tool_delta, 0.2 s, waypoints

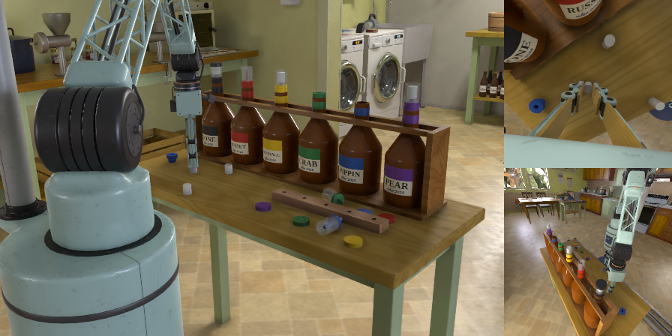R -216 539 1733, 0 100 0, 13 0 -99, 24. Camera 586, -1 32 95, 100 3 0

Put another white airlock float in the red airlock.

R501500485500500500497
